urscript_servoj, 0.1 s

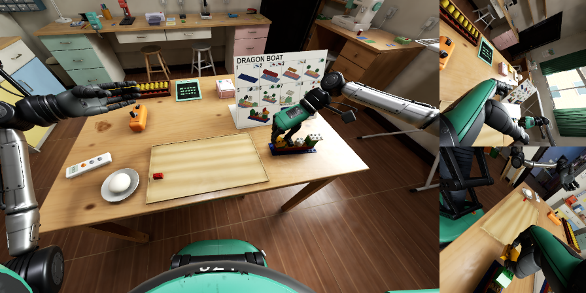R joints 80 60 -81 88 118 -75 -82, 480 -236 96, 0 0 -100, -21 98 0, 14, tips 15 27 124, 15 67 125, 7 45 63, -10 43 56, -22 42 51. L joints 17 27 21 108 97 -76 60, 498 239 299, 0 -99 13, -93 5 37, 96, tips 15 12 123, 21 -106 124, 4 -106 125, -13 -107 122, -28 -104 102. Torso joints 229. Base. Head -2 44. Camera 142 -3 511, 61 -2 -79, -3 -100 0
servoj([1.3973, 1.0476, -1.4141, 1.5329, 2.0604, -1.3090, -1.4286]) # right
rq_move(218) # right
set_thumb([0.015, 0.027, 0.124]) # right
set_index([0.015, 0.067, 0.125]) # right
set_middle([0.007, 0.045, 0.063]) # right
set_ring([-0.010, 0.043, 0.056]) # right
set_little([-0.022, 0.042, 0.051]) # right
servoj([0.2998, 0.4732, 0.3737, 1.8768, 1.7004, -1.3282, 1.0424]) # left
rq_move(0) # left
set_thumb([0.015, 0.012, 0.123]) # left
set_index([0.021, -0.106, 0.124]) # left
set_middle([0.004, -0.106, 0.125]) # left
set_ring([-0.013, -0.107, 0.122]) # left
set_little([-0.028, -0.104, 0.102]) # left
set_torso([0.229])
set_base([0.000, 0.000, 0.0000])
set_head([-0.0329, 0.7743])

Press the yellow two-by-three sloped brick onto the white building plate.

servoj([1.3804, 1.1550, -1.3911, 1.6025, 2.0420, -1.1848, -1.2568]) # right
rq_move(255) # right
set_thumb([0.019, 0.064, 0.108]) # right
set_index([0.022, 0.030, 0.108]) # right
set_ring([-0.011, 0.043, 0.056]) # right
